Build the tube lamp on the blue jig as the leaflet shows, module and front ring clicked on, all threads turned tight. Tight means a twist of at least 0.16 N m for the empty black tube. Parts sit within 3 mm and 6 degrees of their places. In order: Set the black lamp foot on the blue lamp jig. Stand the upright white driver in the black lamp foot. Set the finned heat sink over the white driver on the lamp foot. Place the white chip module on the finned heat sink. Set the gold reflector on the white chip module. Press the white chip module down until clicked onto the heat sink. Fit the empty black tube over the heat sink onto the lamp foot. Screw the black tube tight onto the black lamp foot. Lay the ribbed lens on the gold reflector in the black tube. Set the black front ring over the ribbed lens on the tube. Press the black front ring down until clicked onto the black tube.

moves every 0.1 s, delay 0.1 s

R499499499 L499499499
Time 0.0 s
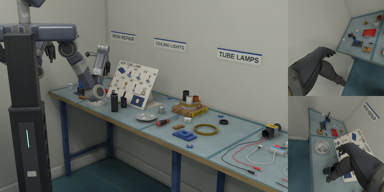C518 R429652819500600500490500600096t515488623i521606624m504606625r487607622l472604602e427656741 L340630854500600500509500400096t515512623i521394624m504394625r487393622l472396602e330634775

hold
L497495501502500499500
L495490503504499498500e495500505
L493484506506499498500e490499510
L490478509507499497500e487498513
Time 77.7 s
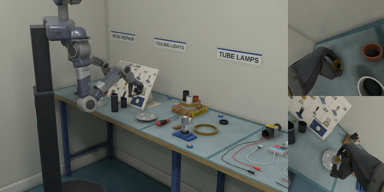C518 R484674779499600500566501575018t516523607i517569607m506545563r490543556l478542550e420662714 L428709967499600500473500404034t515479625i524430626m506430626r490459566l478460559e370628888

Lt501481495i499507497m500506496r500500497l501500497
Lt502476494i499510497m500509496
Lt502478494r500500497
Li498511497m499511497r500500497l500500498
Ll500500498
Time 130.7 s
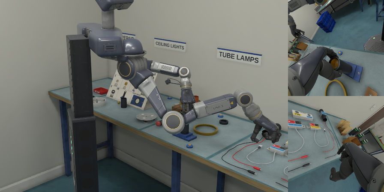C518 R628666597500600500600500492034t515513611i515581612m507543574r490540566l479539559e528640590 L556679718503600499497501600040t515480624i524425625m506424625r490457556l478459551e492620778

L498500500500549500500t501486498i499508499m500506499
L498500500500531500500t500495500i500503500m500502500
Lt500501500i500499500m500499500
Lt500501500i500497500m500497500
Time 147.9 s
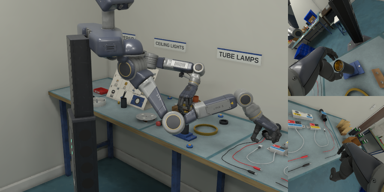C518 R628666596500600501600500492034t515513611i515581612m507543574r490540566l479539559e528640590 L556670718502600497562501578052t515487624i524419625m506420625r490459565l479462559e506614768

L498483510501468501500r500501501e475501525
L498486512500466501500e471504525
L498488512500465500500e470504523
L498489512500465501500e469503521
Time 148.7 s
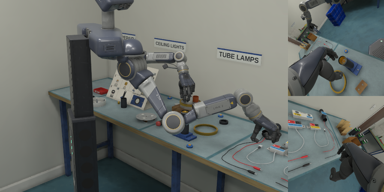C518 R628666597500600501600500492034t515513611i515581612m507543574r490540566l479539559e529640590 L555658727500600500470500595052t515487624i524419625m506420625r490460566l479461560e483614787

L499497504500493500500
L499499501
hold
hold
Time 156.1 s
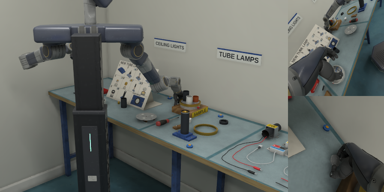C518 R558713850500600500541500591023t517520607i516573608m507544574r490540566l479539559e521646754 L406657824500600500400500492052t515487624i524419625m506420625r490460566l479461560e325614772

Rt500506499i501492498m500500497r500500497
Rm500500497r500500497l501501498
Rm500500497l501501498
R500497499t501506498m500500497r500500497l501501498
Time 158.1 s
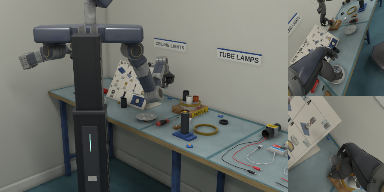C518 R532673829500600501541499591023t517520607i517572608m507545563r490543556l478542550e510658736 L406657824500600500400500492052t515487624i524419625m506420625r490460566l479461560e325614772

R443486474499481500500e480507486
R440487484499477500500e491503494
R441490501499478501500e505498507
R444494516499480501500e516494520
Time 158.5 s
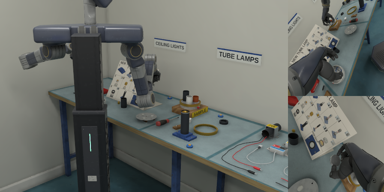C518 R511667818501600501522499598023t517520607i517572608m507545563r490543556l478542550e501661729 L406657824500600500400500492052t515487624i524419625m506420625r490460566l479461560e325614772

R457498522500486500500e518492525
R471500520500492501500e514492522
R485500511
R496499503
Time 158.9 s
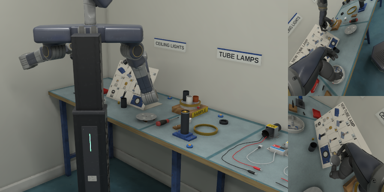C518 R488665825500600499496501600023t517520607i517572608m507545563r490543556l478542550e507659738 L406657825500600500400500492052t515487624i524419625m506420625r490460566l479461560e325614772

R500499499501500500500
hold
hold
hold
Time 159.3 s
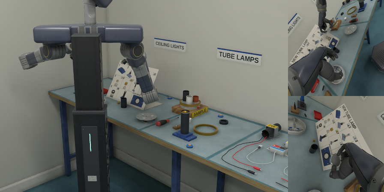C518 R487665826500600500495500600023t517520607i517572608m507545563r490543556l478542550e507658739 L406657824500600500400500492052t515487624i524419625m506420625r490460566l479461560e325614772

hold
R501499499
R502500499
hold
hold
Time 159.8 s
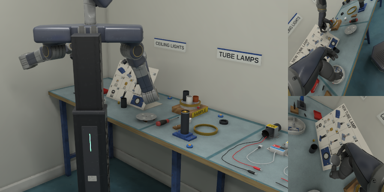C518 R488665827500600500495500600023t517520607i517572608m507545563r490543556l478542550e507658739 L406657824500600500400500492052t515487624i524419625m506420625r490460566l479461560e325614772

hold
B499499500
B495495500
R500499499 B489489499
B483483499
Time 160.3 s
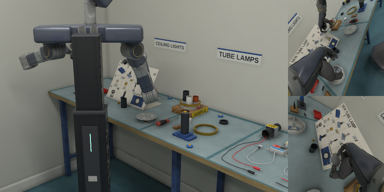C518 R488666826500600500495500600023t517520607i517572608m507545563r490543556l478542550e508658738 L406657824500600500400500492052t515487624i524419625m506420625r490460566l479461560e326614771

B478478499
Rt499506498 B474473499
B469469499
B465465498
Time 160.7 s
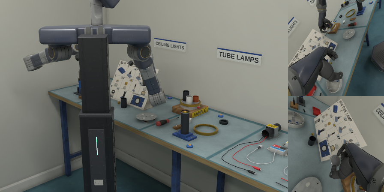C518 R500665815500600500495500600023t517520607i517572608m507545563r490543556l478542550e517658728 L418657813500600500400500492052t515487624i524419625m506420625r490460566l479461560e335614762

B461461498
B458458498
B455455498
B453453498
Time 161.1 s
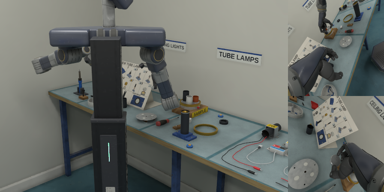C518 R515665799500600500496500600023t517520607i517572608m507545563r490543556l478542550e534658711 L433657798500600500400500493052t515487624i524419625m506420625r490460566l479461560e352614746

B451452498
B451451498
B451451497
B451451497
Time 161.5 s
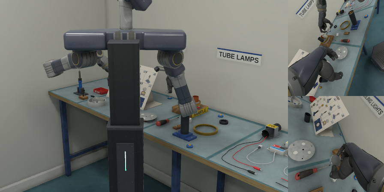C518 R540665774500600500497500600023t517520607i517572608m507545563r490543556l478542550e556658689 L458657773500600500400500493052t515487624i524419625m506420625r490460566l479461560e374614725

B452452498
B454454498
B456456498
B458459498
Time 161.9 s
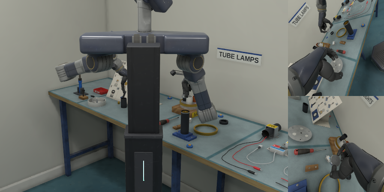C518 R562665752500600500497500600023t517520607i517572608m507545563r490543556l478542550e577658667 L480656752500600500400500494052t515487624i524419625m506420625r490460566l479461560e395614704

B462462498
B467466498
B471471499
B475476499
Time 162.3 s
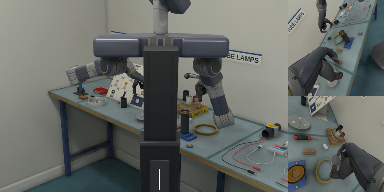C518 R577665737500600500498500600023t517520607i517572608m507545563r490543556l478542550e594658649 L495656737500600500400500495052t515487624i524419625m506420625r490460566l479461560e413614687

B480480499
B486485499
B491491500
hold
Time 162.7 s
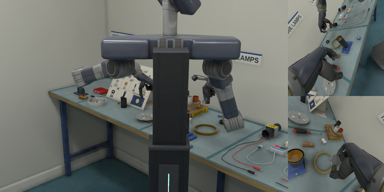C518 R587665727500600500498500600023t517520607i517572608m507545563r490543556l478542550e603658640 L505656727500600500400500495052t515487624i524419625m506420625r490460566l479461560e422614678

hold
hold
hold
hold
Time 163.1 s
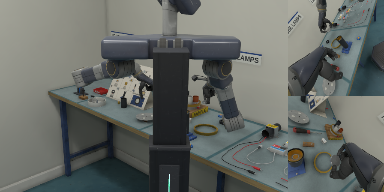C518 R586666727500600500498500600023t517520607i517572608m507545563r490543556l478542550e604658639 L504657728500600500400500495052t515487624i524419625m506420625r490460566l479461560e422614677

hold
hold
hold
hold
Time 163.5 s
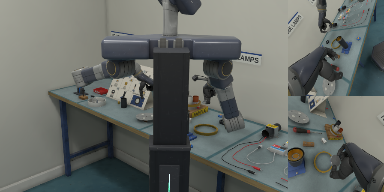C518 R587665727500600500498500600023t517520607i517572608m507545563r490543556l478542550e603658638 L505656727500600500400500495052t515487624i524419625m506420625r490460566l479461560e422614677

hold
R484500493500497500500
R467501487500494500500
R453502482500491500500
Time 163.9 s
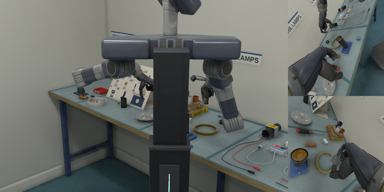C518 R582666725500600500495500600023t517520607i517572608m507545563r490543556l478542550e603659638 L505657727500600500400500495052t515487624i524419625m506420625r490460566l479461560e422614677

R446503480500488500500
R450505481500489500500
R461507485500492500500
R478512491500495500500e492503491
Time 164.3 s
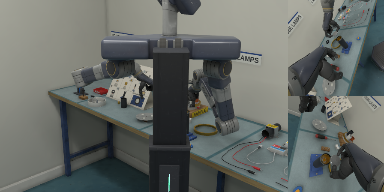C518 R561668717500600500480500598023t517520607i517572608m507545563r490543556l478542550e596661636 L504657727500600500400500495052t515487624i524419625m506420625r490460566l479461560e422614677

R492516496e491503487
R499511498500499501500e493503490
hold
R501500499
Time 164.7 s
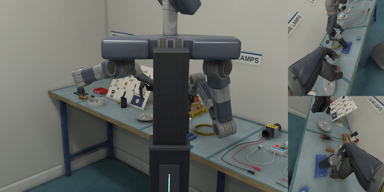C518 R557673716500600500476500597023t517520607i517572608m507545563r490543556l478542550e592662631 L504657727500600500400500495052t515487624i524419625m506420625r490460566l479461560e422614677

hold
R501500500
R501500501
R501501503
R500502504
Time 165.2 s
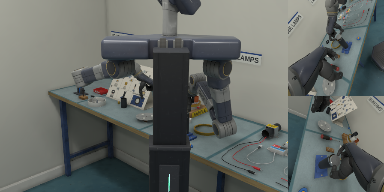C518 R557673716500600500476500597023t517520607i517572608m507545563r490543556l478542550e592662631 L504657727500600500400500495052t515487624i524419625m506420625r490460566l479461560e422614677

R500503502
R500504500
R500505499
R500505499
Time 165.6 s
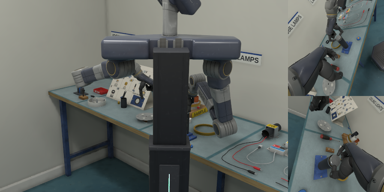C518 R557674718500600500476500597023t517520607i517572608m507545563r490543556l478542550e592662632 L504657727500600500400500495052t515487624i524419625m506420625r490460566l479461560e422614677

R500504499
hold
R501500499
hold
